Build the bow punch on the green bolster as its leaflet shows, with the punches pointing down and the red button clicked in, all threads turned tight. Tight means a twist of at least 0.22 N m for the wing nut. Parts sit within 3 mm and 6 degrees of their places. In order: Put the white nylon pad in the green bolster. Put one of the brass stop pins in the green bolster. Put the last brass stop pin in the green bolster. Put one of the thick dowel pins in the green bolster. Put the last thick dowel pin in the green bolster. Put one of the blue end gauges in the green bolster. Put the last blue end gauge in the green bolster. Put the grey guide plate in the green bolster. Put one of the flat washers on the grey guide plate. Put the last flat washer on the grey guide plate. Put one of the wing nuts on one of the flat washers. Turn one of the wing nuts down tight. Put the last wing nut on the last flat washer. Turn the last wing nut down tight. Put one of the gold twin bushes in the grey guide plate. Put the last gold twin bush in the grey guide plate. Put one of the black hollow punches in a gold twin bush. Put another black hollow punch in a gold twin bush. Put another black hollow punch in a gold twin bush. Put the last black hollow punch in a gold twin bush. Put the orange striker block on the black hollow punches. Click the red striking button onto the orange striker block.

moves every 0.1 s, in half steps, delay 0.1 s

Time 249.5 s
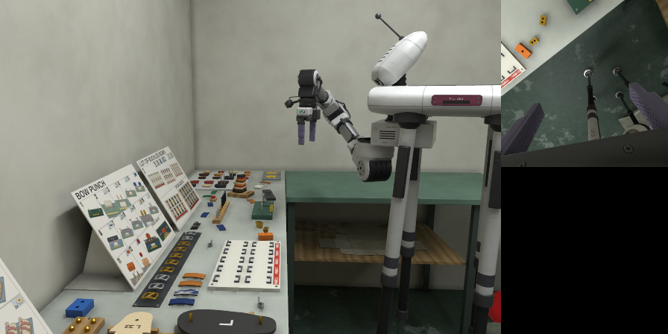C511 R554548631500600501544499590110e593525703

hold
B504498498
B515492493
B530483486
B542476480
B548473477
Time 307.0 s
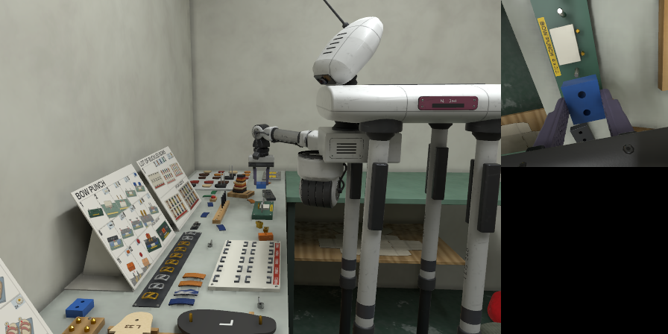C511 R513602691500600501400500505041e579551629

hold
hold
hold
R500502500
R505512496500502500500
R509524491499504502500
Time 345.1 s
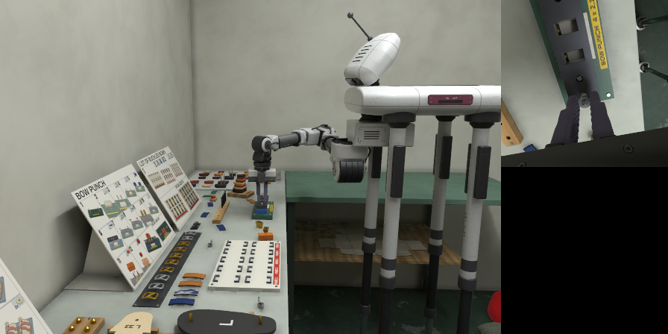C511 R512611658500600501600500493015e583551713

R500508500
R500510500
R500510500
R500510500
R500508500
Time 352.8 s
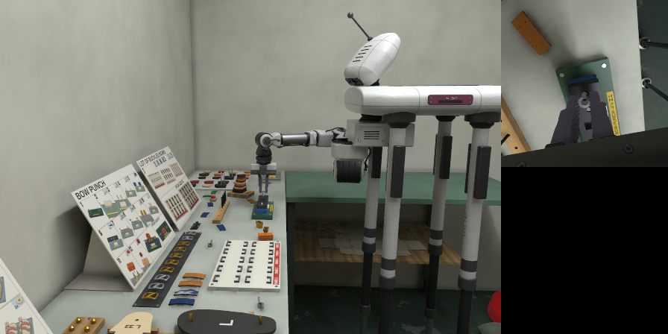C511 R515611693499600501600501493015e603555713

R500508500
R500508500
R500510500
R500510500
R500510500
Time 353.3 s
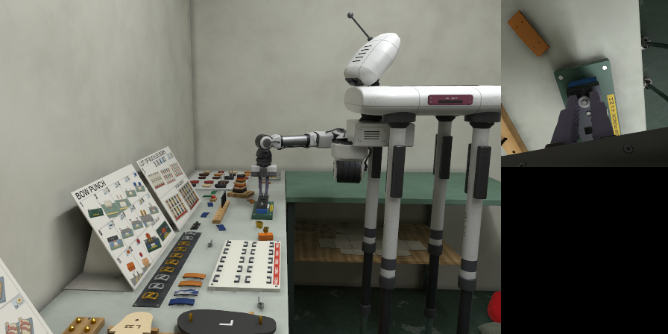C511 R515614693499600501600501493015e603556713

R500510500
R500508500
R500506500
hold
hold
R500500500
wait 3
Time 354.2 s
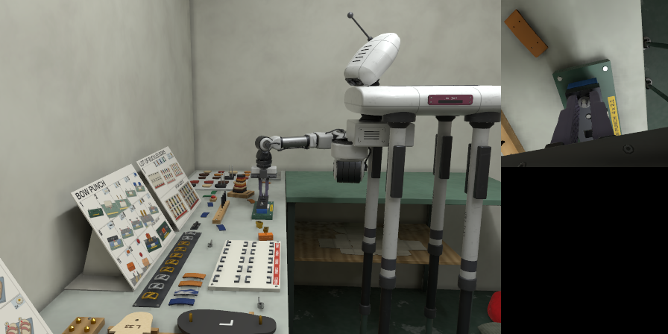C511 R515615693499600501600501493015e603557714

R500500500500500500510
hold
hold
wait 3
R500496500
R500482500500498500500
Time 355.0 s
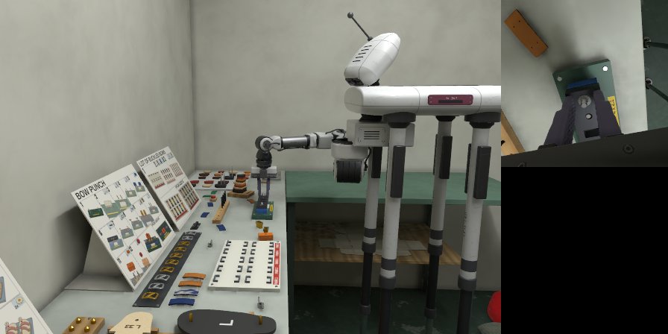C511 R515615693499600501600501493025e603557714

R499472484500492500527
R498468447500482500500
R496474408500472500500
R497488381500468500500
R497498368498466499500
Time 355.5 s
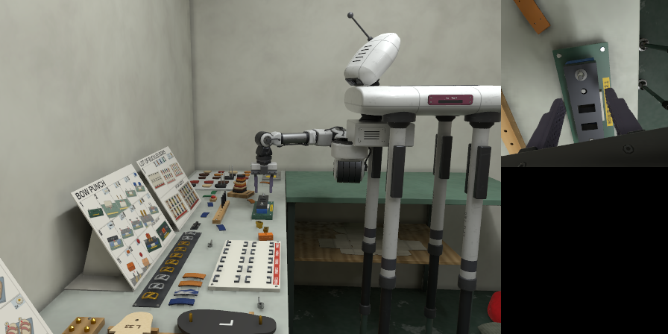C511 R514608680499600501600501508052e597553713

R497502363498466499500
R497500363498466499500
R497500363500468500500
R497500363500468500500
R497502363498466499500
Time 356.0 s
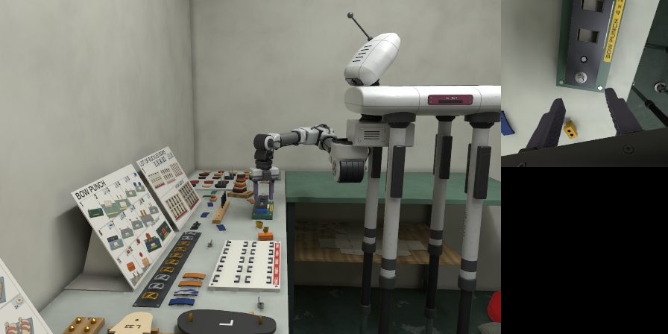C511 R514609645499600501593500537052e572549710

R496502365498466499500
R496502365498466499500
R497500363498466499500
R497500363498468499500
R496502365500468500500
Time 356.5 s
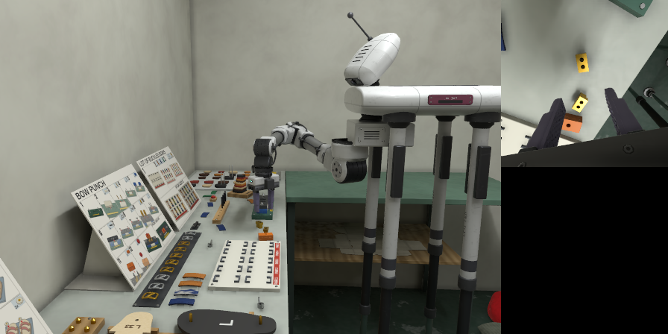C511 R513609613500600501579500561052e545546697

R496502365500466500500
R494502364499466502500
R494500364497468501500
R494500364498468499500
R494500364500466500500
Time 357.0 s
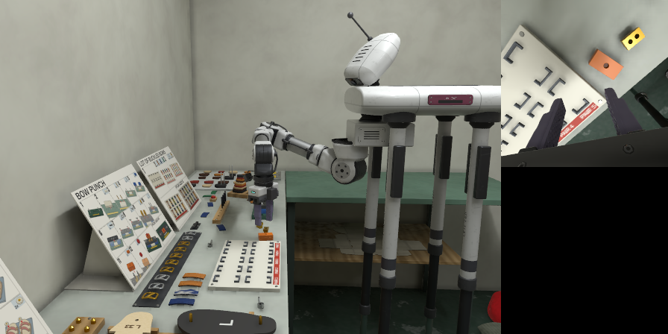C511 R512609575500600501556500583052e514545661

R494502364499466502500
R493502366497466501500
R493502366497466501500
R494502364499466502500
R494502364499468502500
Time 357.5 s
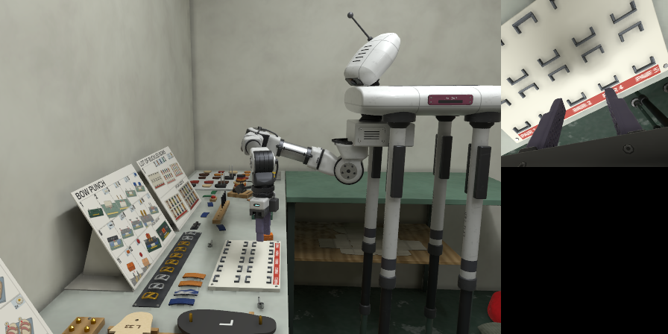C511 R511609539500600501529499596052e506548625

R491500365499468502500
R491500365497466501500
R492502363497466501500
R491502365499468502500
R491502367499468502500
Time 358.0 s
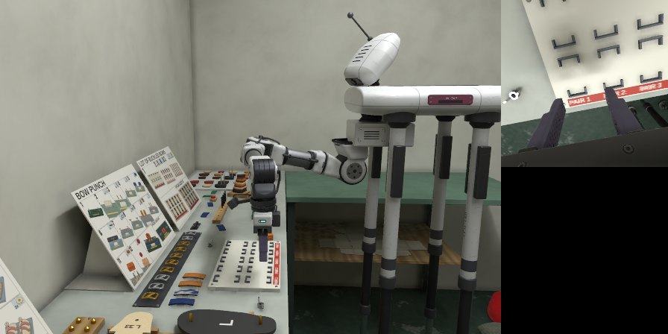C511 R511609508500600501502499600052e509552598

R491506378499470502500
R491516401499474502500
R491524430499482502500
R493528462
R493524487497498501500
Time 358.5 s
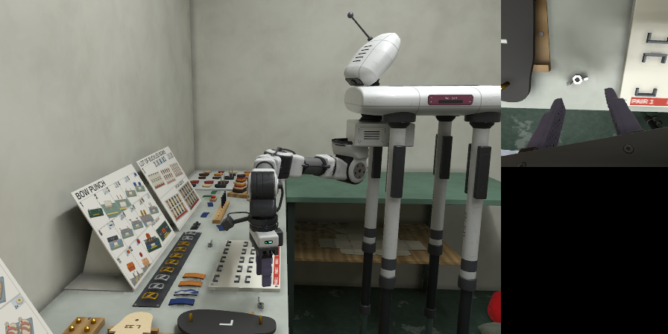C511 R510613478500600501478499598052e525559566

hold
R496504503
hold
hold
hold
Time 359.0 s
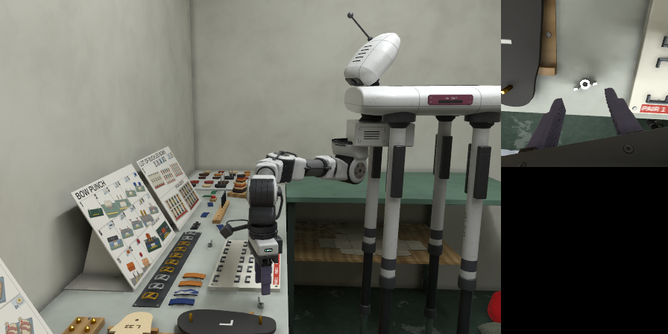C511 R510615478500600500478500597052e524560567

R496512500500496500500
R493526501502492501500
R495542502502492501500
R497550501500494500500
R499542502500496500500
R497528501
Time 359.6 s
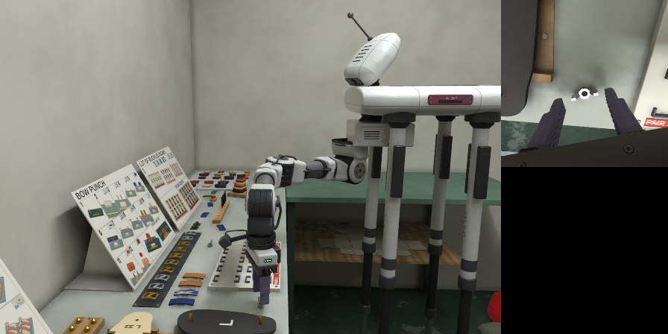C511 R508624478500600501472499596052e524565567

R499514502
hold
R500500500
R500500500500500500460
R501500498500500500460
R500500500500500500460
hold
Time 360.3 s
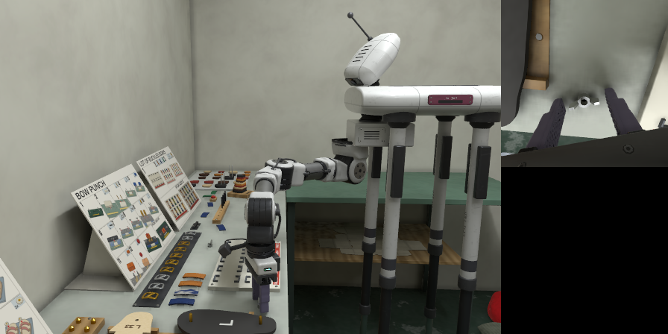C511 R508627478499600501472499596052e524565567

hold
R500500500500500500460
hold
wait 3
R500484500
R500462500500502500500
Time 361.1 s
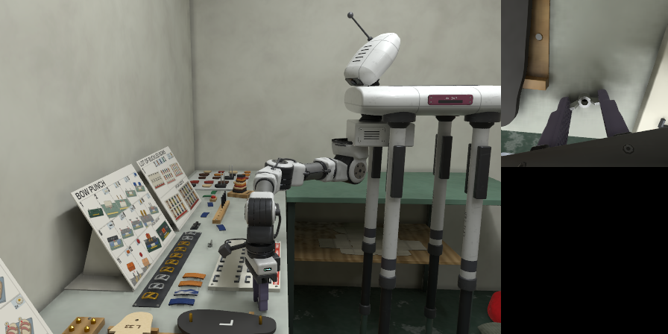C511 R508626478499600501472499596035e524565567

R501428507500510500500
R501410523500518500500
R502424566500522500500
R503456607501522498500
R502482634501522498500
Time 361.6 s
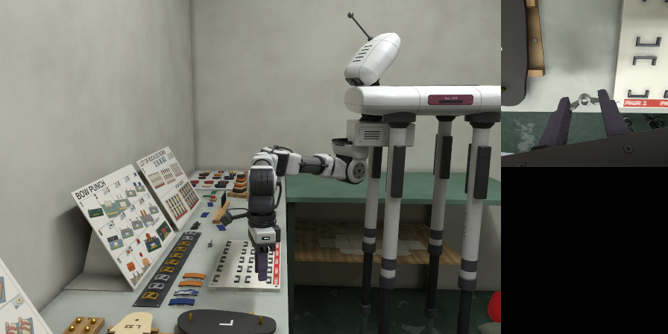C511 R508609490499600500486499599035e516555580

R506492641501522498500
R506496641501522498500
R506496641502522496500
R504496640502522496500
R505496638501522498500e496476638
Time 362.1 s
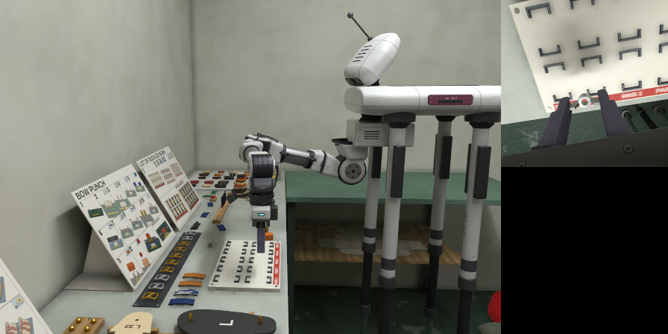C511 R509607526499600500506500600035e506549616

R507496639501520498500
R506496641501520498500
R504498640501522498500
R505498638501522498500
R505496638501522498500
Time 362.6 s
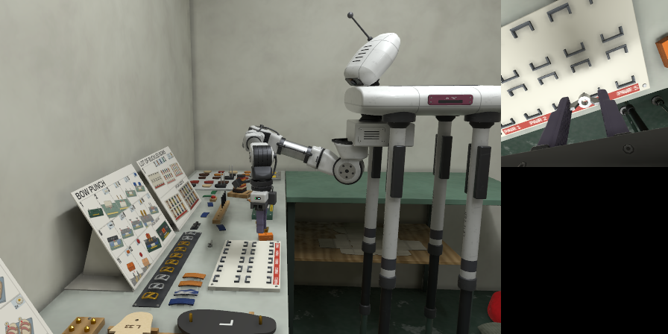C511 R510606562499600500524500597035e511545652

R504496640501522498500
R504496640500522500500
R505496638500520500500
R505496638501520498500
R503496637501522498500
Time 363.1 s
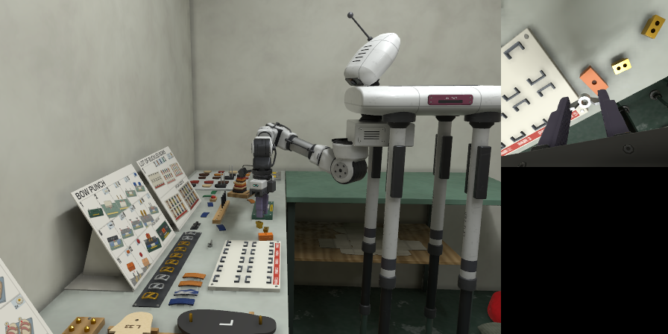C511 R511605597499600500542500591035e530546685

R502496639501522498500
R502496639502522501500
R502496639502522501500
R502496639500520500500
R503498637500520500500
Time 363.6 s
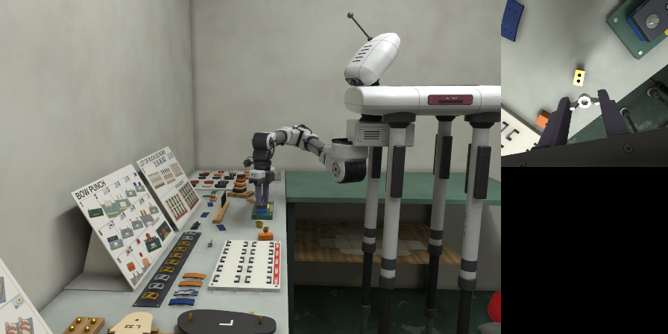C511 R512604629499600501558500582035e555550704

R504500631500520500500
R502506609502518501500
R500516583502514501500
R499524545
R500526518
